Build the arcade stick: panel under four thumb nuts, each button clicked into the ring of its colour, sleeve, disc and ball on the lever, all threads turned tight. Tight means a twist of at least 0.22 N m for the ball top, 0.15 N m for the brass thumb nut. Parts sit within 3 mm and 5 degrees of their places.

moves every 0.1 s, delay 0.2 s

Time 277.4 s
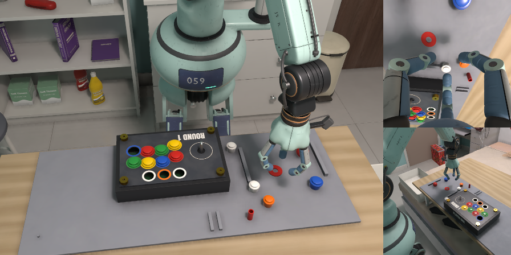C544 R562675400499600500473500404044t500470647i526515646m474515646e534552455

R546519499
R528524500
R511524500
R502515500
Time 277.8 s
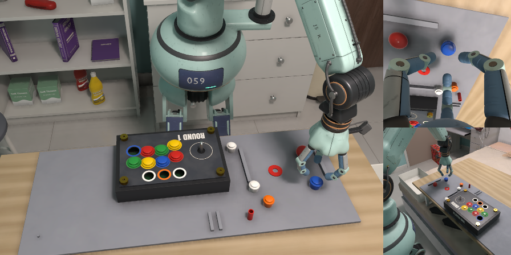C544 R581682400500600500474500403044t500470647i526515646m474515646e545561453

hold
hold
hold
R498506500
R497512500
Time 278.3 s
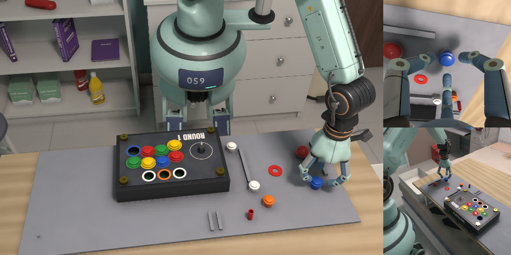C544 R581686400500600500474500403044t500470647i526515646m474515646e546563452

R498514500
R500512500
R500507500
hold
